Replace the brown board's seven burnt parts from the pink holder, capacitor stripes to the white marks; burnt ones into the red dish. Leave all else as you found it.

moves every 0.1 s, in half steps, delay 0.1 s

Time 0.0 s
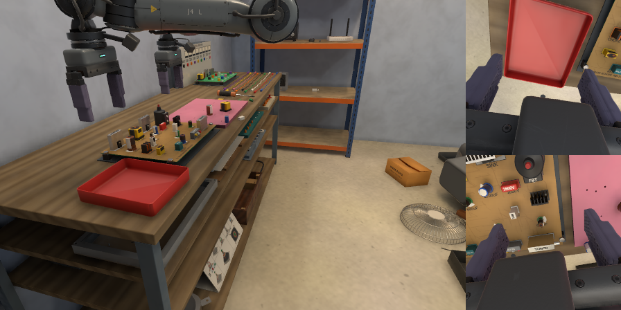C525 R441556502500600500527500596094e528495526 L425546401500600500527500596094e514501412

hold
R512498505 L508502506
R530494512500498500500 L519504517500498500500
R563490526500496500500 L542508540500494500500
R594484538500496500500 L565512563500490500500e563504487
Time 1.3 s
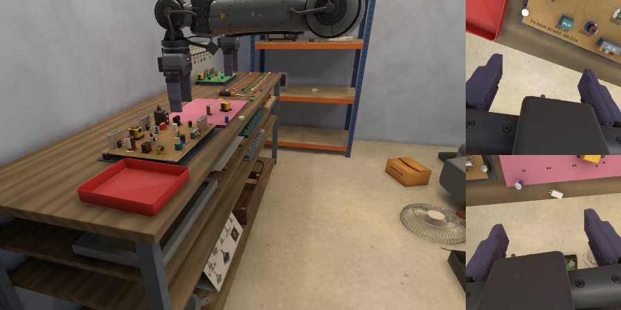C525 R499545527500600500517501599094e589496529 L465553440500600499506501600094e545498399

R592484539502494499500 L563512563502490499500
R564488528502496499500 L542508540
R533494516 L518502520500498500500
L506500507
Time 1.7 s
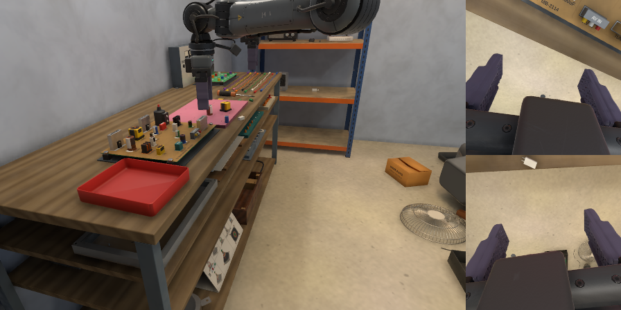C525 R514543534500600500514500599094e604489524 L476555450500600500502500600094e544497394

R501500502
hold
hold
B504502494
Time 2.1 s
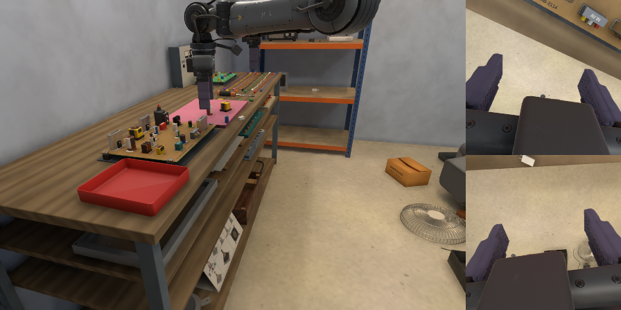C525 R514543534500600500514500599094e604489524 L476555450500600500501500600094e544497394

B514508479
B526515462
B535520450
B536521448
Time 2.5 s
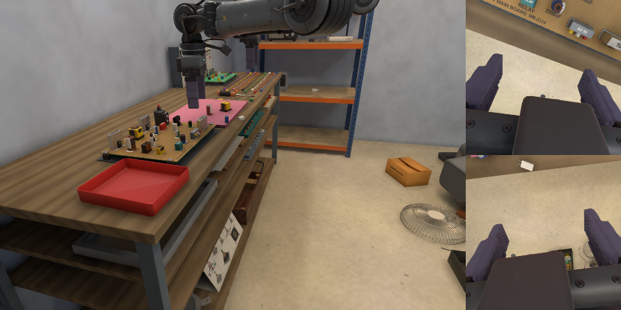C525 R510543535500600500524500597094e598489516 L463555456500600500512500599094e525497392

R500500500 B531518455
B521512469
hold
hold
